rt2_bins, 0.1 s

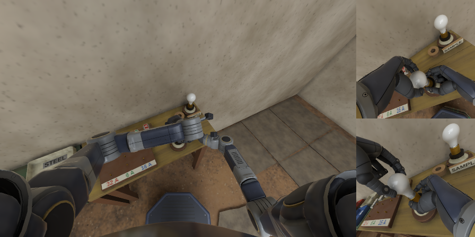R 436 -5 69, -24 92 -30, 97 25 0, 14, tips 17 27 124, 18 67 125, 6 45 63, -10 43 56, -22 41 50. L 437 0 144, 0 0 -100, -87 -50 0, 51, tips 15 -11 124, 23 -77 125, 6 -77 125, -10 -40 66, -21 -39 60. Base. Head 0 55. Camera 103 0 738, 57 0 -82, 0 -100 0

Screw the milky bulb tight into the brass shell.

0 128 128 128 128 128 128 255 128 128 128 128 128 128 128 128 128 128 128 128 128 128 128 128 128 128 128 128 110 159 128 124 128 128 129 128 128 128 128 128 128 128 128 128 128 128 128 128 128 128
